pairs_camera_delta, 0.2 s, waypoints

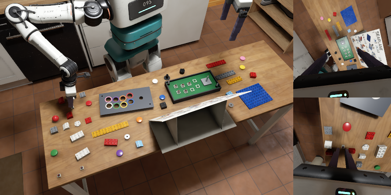R -408 28 1179, -24 61 76, 30 79 -53, 23. L 356 -309 964, 1 55 83, 8 83 -55, 128. Base. Camera 1046, -1 -55 -83

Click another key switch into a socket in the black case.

R: position x=+3 y=+9 z=+11 rotation rx=+0.0 ry=-0.3 rz=-0.4 | L: position x=+0 y=+0 z=+0 | base forward=+0 left=+0 turn_left=+0.0
